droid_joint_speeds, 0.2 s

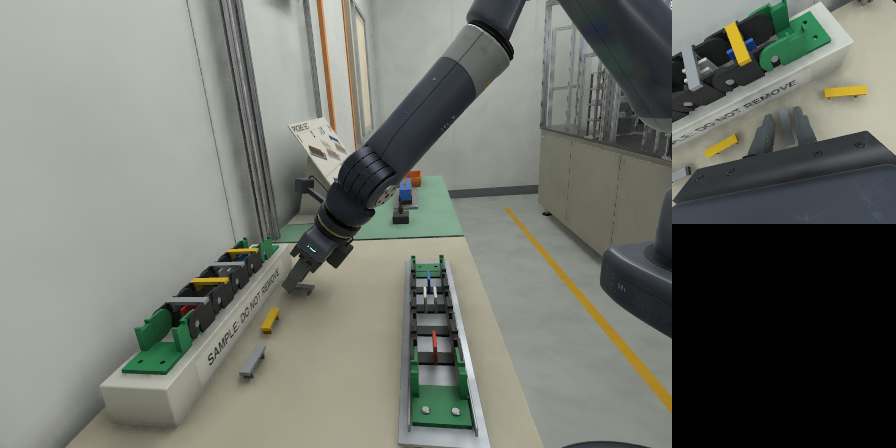R joints 10 51 82 119 -15 74, 669 -156 908, 57 -32 -76, -48 -88 1, 29. Torso joints 523. Base. Camera 641 441 1179, -8 -95 -30, -99 12 -11

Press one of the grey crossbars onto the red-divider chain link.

[0.00, 0.04, -0.01, -0.10, 0.01, 0.11, 0.74, 0.000, 0.000, 0.000, 0.00]
